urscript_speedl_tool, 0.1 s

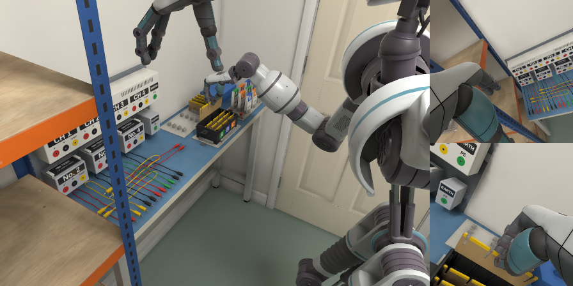R 14 690 1301, -14 99 9, -84 -17 51, 0, tips 21 50 153, 30 68 154, 5 67 154. L -55 235 617, 0 100 0, 96 0 -28, 119, tips 21 14 152, 30 -130 154, 6 -130 154. Base. Camera 1651, 2 58 81, 100 -4 0

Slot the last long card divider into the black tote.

speedl(in_tool([-0.009, -0.006, 0.058, 0.11, -0.01, -0.09]), a=5) # right
rq_move(255) # right
set_thumb([0.000, 0.000, 0.000]) # right
set_index([0.000, 0.000, 0.000]) # right
set_middle([0.000, 0.000, 0.000]) # right
speedl(in_tool([0.000, 0.000, 0.000, 0.00, 0.00, 0.00]), a=5) # left
rq_move(0) # left
set_thumb([0.000, 0.000, 0.000]) # left
set_index([0.000, 0.000, 0.000]) # left
set_middle([0.000, 0.000, 0.000]) # left
set_base([0.000, 0.000, 0.00])
